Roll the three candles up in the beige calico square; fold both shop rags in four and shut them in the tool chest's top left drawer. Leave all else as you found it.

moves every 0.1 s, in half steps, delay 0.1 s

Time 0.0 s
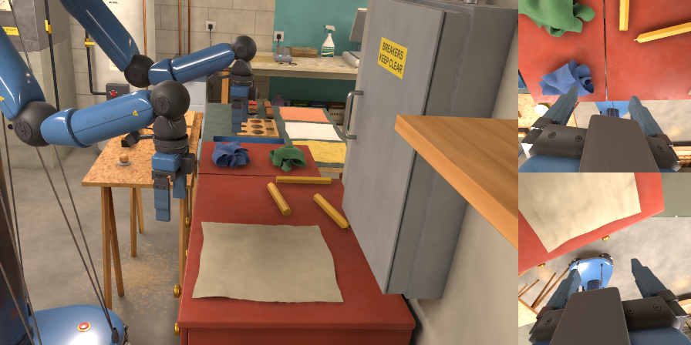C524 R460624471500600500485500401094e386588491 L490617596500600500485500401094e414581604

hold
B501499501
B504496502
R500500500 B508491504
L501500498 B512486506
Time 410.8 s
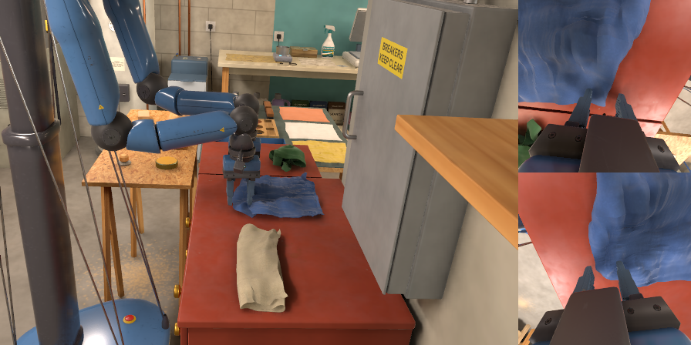C524 R494651537500600500599500517043e416599519 L495655582500600500400500498045e421595612

R499488488500466502500
R499494488500466500496
R499498488500468500500
R499498488500468500500
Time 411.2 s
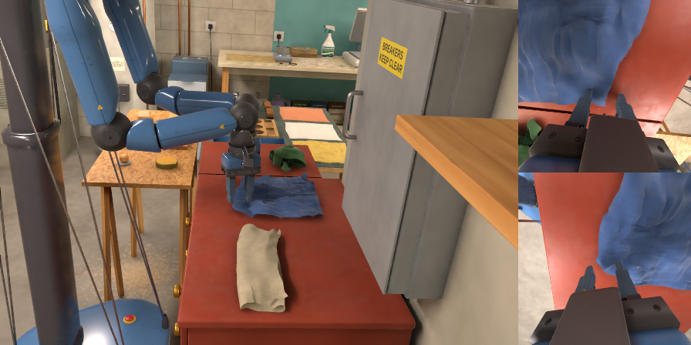C524 R494649534500600500591500541039e416599519 L495655582500600500400500498045e421595612

R499498488500466500500
R499502490500468500497
R499508490500470500500
R499514490500472500500
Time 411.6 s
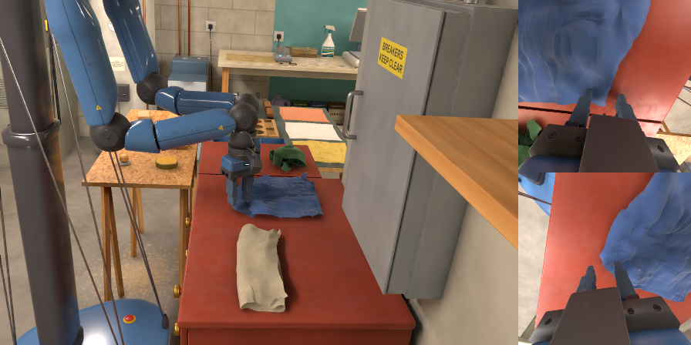C524 R494649532500600500578500563036e416599518 L495655582500600500400500498045e421595612

R499518492500476500500
R500520496500482500500
R500518498500488500500
R500512498
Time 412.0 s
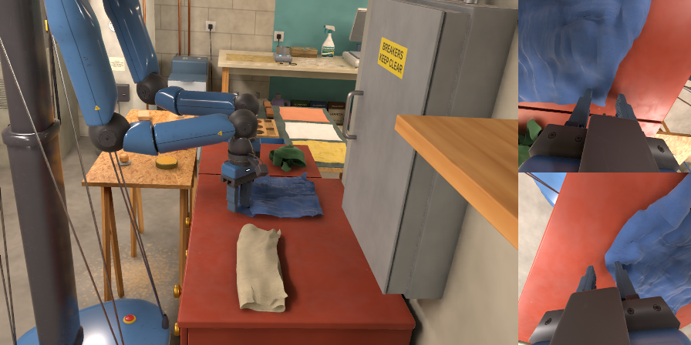C524 R494653530500600500565500576036e415599518 L495655582500600500400500498045e421595612

R500506498500498500500
R500502500
hold
hold
hold
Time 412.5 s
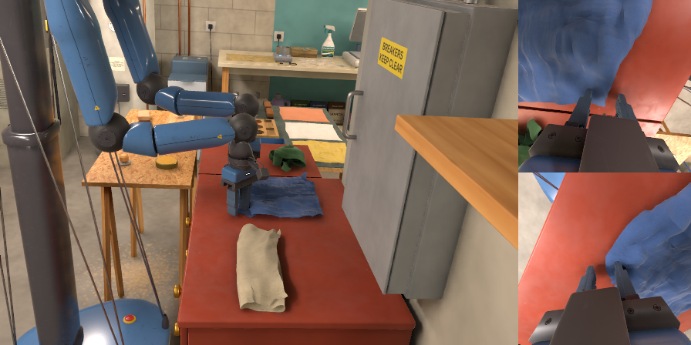C524 R494655530500600500563500578036e415599518 L495655582500600500400500498045e421595612

R500502500 L500502500
R500504500
R500504500 L500502500
R500504500 L500502500
R500506500 L500504500
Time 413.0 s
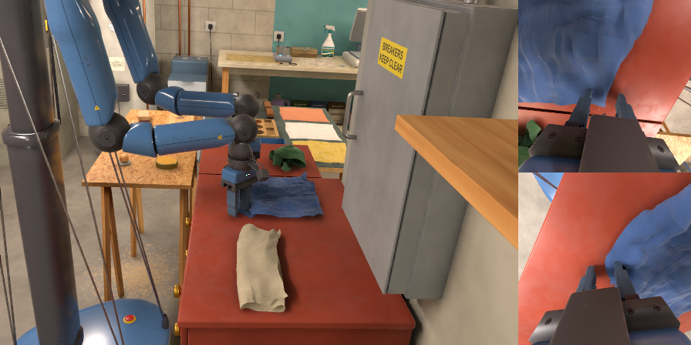C524 R494656530500600500563500578036e415599518 L495656582500600500400500498045e421595611

R498506500 L498504500
R498506500 L498506500
R498508500500500500496 L500506500500500500495
hold
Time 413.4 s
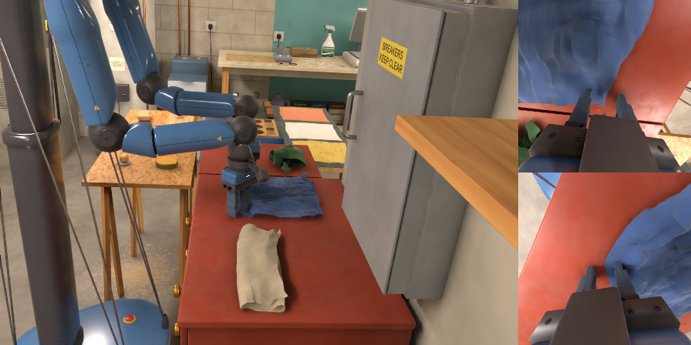C524 R494656530500600500563500578036e415599518 L495656582501600500400501498045e421595612

hold
hold
R500508500498500502494 L498506500500500502495
hold
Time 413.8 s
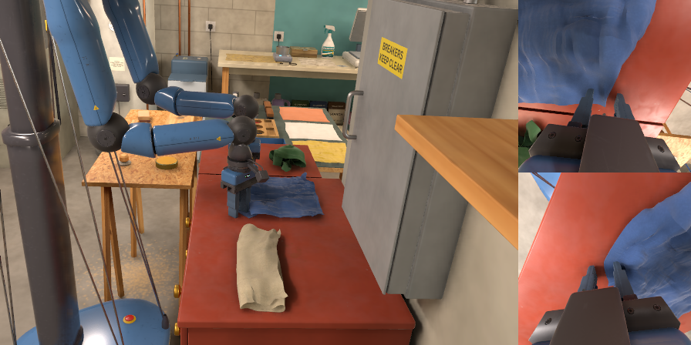C524 R494656530501600501563499578029e415599518 L495656582501600500400501498035e421595612

R498508498498500502496 L498506500500500502495
R498506498
R498506498500500500495 L498506500500500502494
R498508498
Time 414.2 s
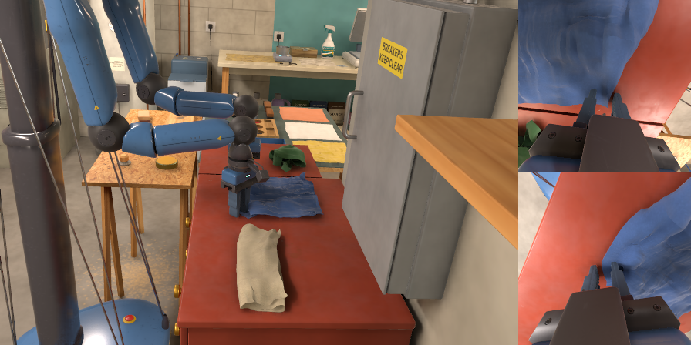C524 R494656530500600500563500578025e415599518 L495656582501600500400501498030e421595612

R498508498498500502496 L496506500500500502495
hold
R498508496498500502496 L498506500500500504495
hold
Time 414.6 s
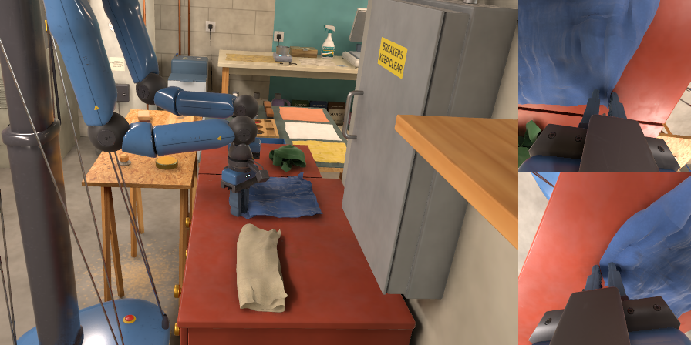C524 R494656530501600500563499578016e415599518 L495656582501600500400501498020e421596612

R498508498500500502495 L498506500500500502494
hold
R498508498498500500496 L498506500500500502496
hold
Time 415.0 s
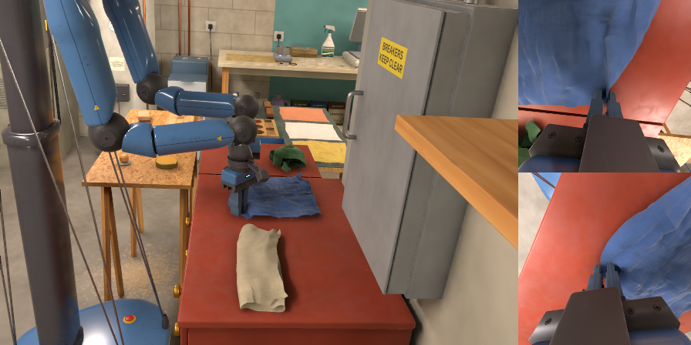C524 R494656530500600501563499578011e415599518 L495656582501600500400501498012e421595611

R500508498 L498508502
R500506498500500502500
hold
R500508498
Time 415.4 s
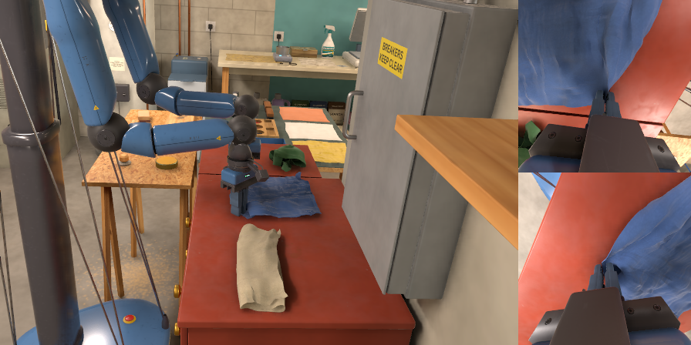C524 R494656530501600500563500578008e415599518 L495656582500600500400500498008e421595611

hold
hold
hold
hold
hold
R500506498
hold
hold
R500508498
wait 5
R500506498
L498510500
R500508500
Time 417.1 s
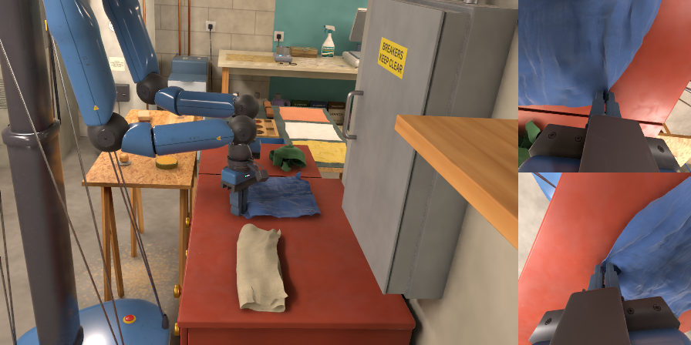C524 R494656530501600500563500578008e415599518 L495656582500600500400500498007e421595611

L498508502
hold
hold
hold
hold
R500506498
hold
R500508498
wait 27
R500506500 L498506500
R500504500 L498504500
R500502498
L498502502
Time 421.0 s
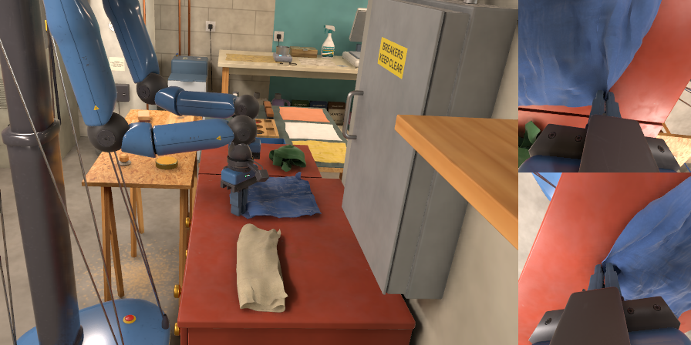C524 R494656530500600500563500578007e415599518 L495656582500600500400500498007e421595611

hold
L500502500
L500502500500500500495
hold
hold
